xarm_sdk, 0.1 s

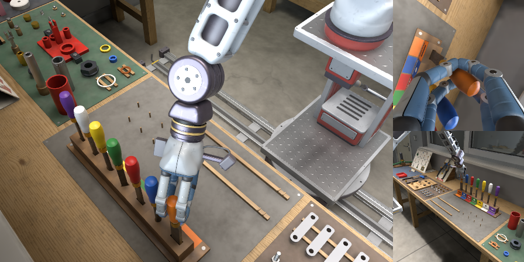R 916 52 191, 49 28 -82, 70 44 57, 0, tips 19 -5 146, 18 4 145, -18 4 145, -18 -6 145. Camera 1086 286 786, -44 -45 -78, -72 69 0
arm.set_servo_cartesian([916.2, 52.1, 191.5, 145.5, 1.3, 121.1])
arm.set_gripper_position(0)
arm.move_thumb(18.7, -5.1, 145.7)
arm.move_index(18.4, 4.3, 145.0)
arm.move_middle(-18.4, 3.7, 145.0)
arm.move_ring(-18.4, -6.1, 144.8)

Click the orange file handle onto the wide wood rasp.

arm.set_servo_cartesian([916.7, 51.8, 191.9, 150.7, 1.1, 122.2])
arm.move_thumb(18.7, 14.6, 134.2)
arm.move_index(18.4, -23.5, 126.9)
arm.move_middle(-18.4, -23.9, 127.4)
arm.move_ring(-18.4, 21.0, 127.7)
